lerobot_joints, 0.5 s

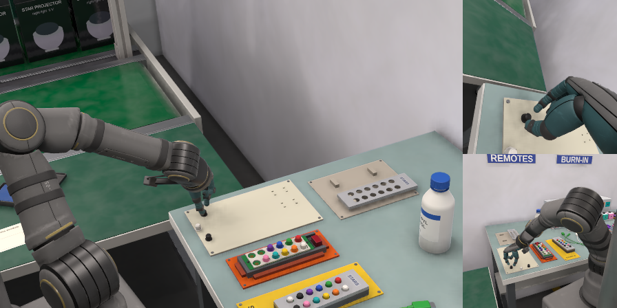R joints 76 -39 93 132 96 43 -85, 399 207 25, 1 1 -100, 77 64 2, 8, tips 12 25 104, 13 54 105, 5 37 62. Torso joints 494. Base. Camera -159 -921 965, 41 73 -55, 84 -53 -8
{"j1.pos": 76.1, "j2.pos": -39.1, "j3.pos": 92.6, "j4.pos": 132.3, "j5.pos": 95.6, "j6.pos": 43.3, "j7.pos": -85.5, "grip.pos": 10, "thumb_x.pos": 12.5, "thumb_y.pos": 25.0, "thumb_z.pos": 104.1, "index_x.pos": 12.6, "index_y.pos": 54.1, "index_z.pos": 105.4, "middle_x.pos": 5.3, "middle_y.pos": 36.7, "middle_z.pos": 62.0, "t1.pos": 494.3, "forward.pos": 0.0, "left.pos": 0.0, "turn_left.pos": 0.0}

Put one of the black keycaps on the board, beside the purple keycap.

{"j1.pos": 77.7, "j2.pos": -39.5, "j3.pos": 95.6, "j4.pos": 132.8, "j5.pos": 98.9, "j6.pos": 42.5, "j7.pos": -88.0, "grip.pos": 8, "thumb_x.pos": 12.5, "thumb_y.pos": 25.9, "thumb_z.pos": 104.1, "index_x.pos": 12.6, "index_y.pos": 51.1, "index_z.pos": 105.4, "middle_x.pos": 5.3, "middle_y.pos": 36.8, "middle_z.pos": 62.1, "t1.pos": 494.3, "forward.pos": 0.1, "left.pos": 0.0, "turn_left.pos": 0.0}
